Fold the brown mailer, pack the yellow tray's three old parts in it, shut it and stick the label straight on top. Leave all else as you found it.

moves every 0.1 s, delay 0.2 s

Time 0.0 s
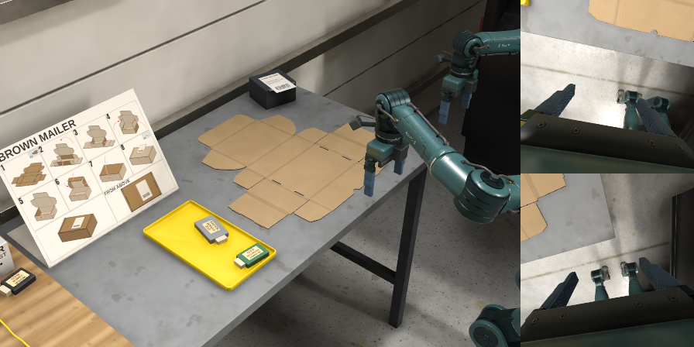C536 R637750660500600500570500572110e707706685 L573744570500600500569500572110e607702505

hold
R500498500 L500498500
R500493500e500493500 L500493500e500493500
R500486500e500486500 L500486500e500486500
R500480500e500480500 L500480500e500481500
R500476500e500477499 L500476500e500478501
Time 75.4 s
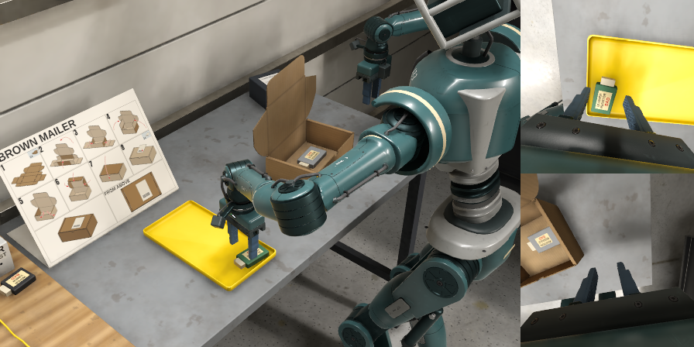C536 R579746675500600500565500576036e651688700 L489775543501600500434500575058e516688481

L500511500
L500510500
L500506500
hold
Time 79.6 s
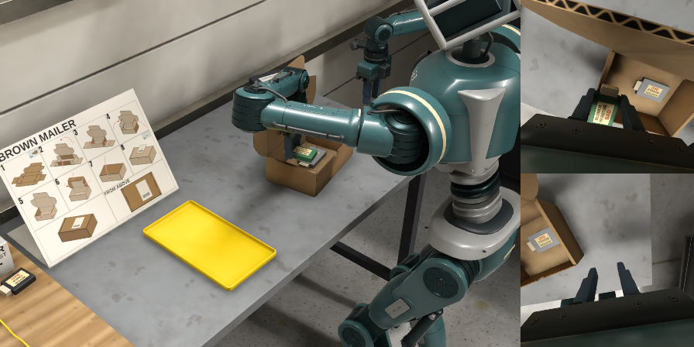C536 R579746675500600500565500576036e651688700 L521755627500600500547500588044e498681560

hold
hold
hold
L500521501
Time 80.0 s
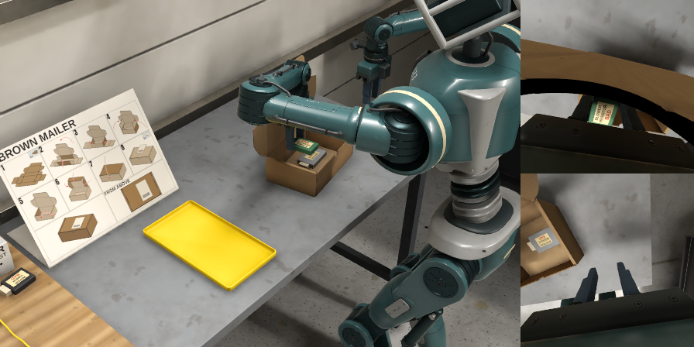C536 R579746675500600500565500576036e651688700 L522755632500600500552500585044e499682563

L500543501
L501553500
L500548500e505523509
L500536500
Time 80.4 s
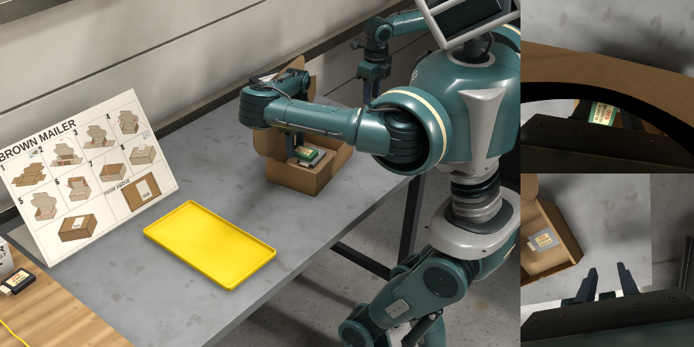C536 R579746675500600500565500576036e651688700 L522767632501600500552500585044e499690565

L500521500
L500509500
L500503500
L500500500
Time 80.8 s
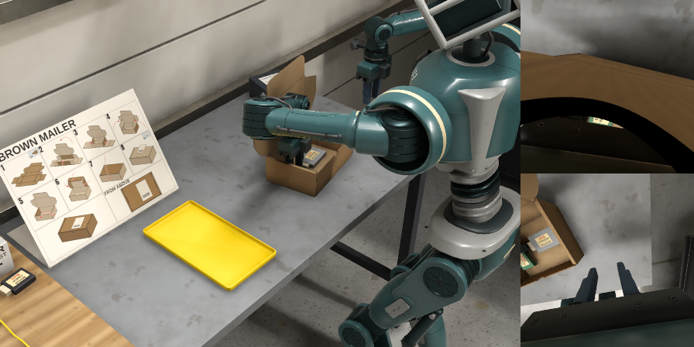C536 R579746675500600500565500576036e651688700 L522781632500600500552500585044e501696567

hold
hold
hold
L500499500500500500510
L500500500500500500508
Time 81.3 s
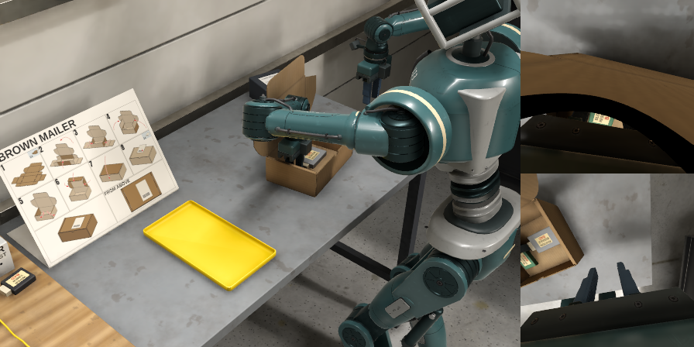C536 R579746675500600500565500576036e651688700 L522781632500600500552500585044e501696567

L500500500
hold
hold
hold
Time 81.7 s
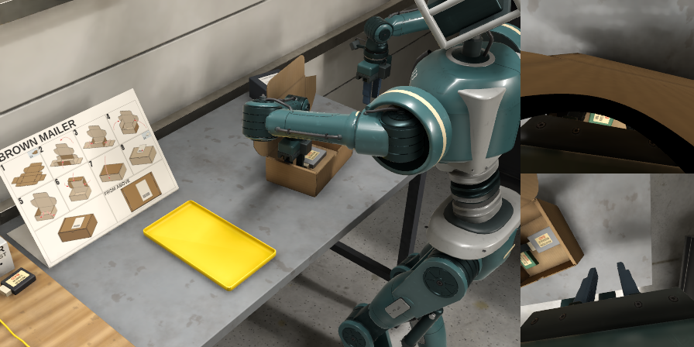C536 R579746675500600500565500576036e651688700 L522781632500600500552500585052e501696567

L500494500
L500485500
L500473498
L500463495
L500457493
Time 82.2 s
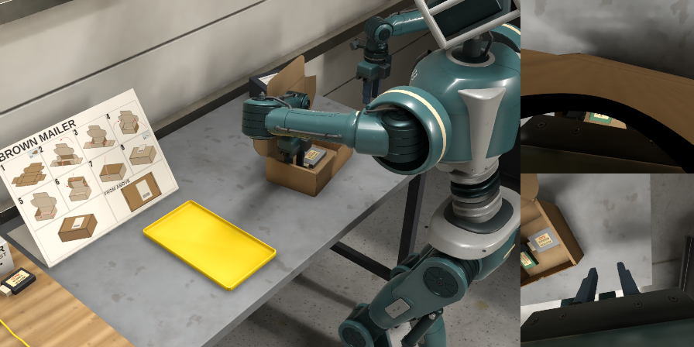C536 R579746675500600500565500576036e651688700 L523775632500600500552500585052e500692565

Re499500500 L500455491e495473488
L494464482500500501500
L483480467501500503500
L476491456502500504500
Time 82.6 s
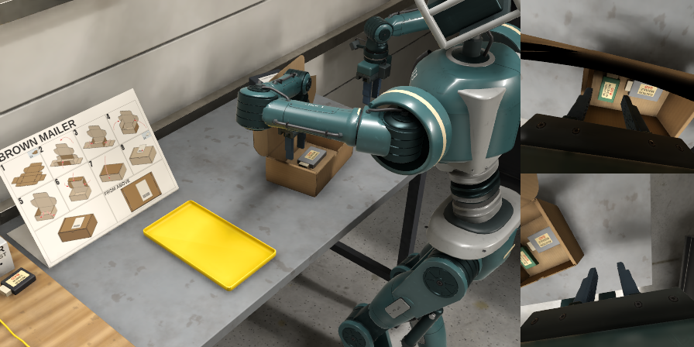C536 R579746675500600500565500576036e651688700 L522757627499600501552500585052e497682558

L473494452503500505500
L473494452503500505500e496493443
L473493453502500504500
L471493455502500504540
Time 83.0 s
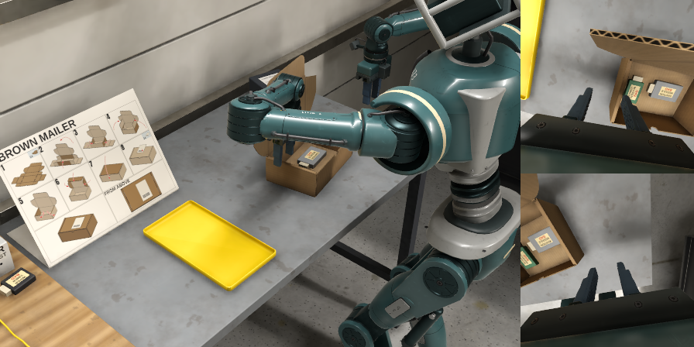C536 R579746675500600500565500576036e651688700 L511754607493600505552499585052e494679535

L467494458503500505540
L461494464503501506540
L455494472503501506532
L451495480503501505500
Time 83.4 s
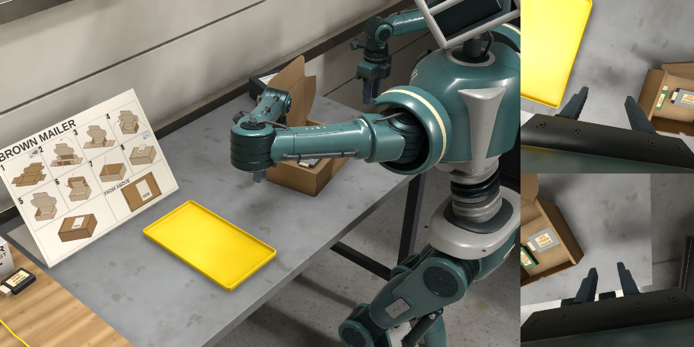C536 R579746675500600500565500576036e651688700 L497751589486598510553499585075e498680511

L448495488503502505500e507500484
L446496494503502505500e503498494
L445495497503502506500
L446496497503502506500
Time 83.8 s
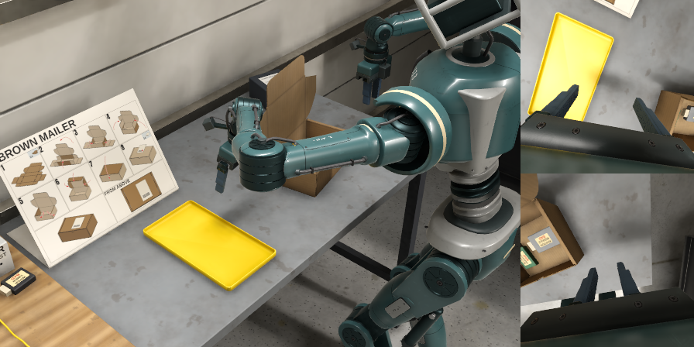C536 R579746675500600500565500576036e651688700 L475749583479597515555499583098e501681502

L445496498504502505500
L446496498504502505500
L445496498504502506500
L453497498503502505500
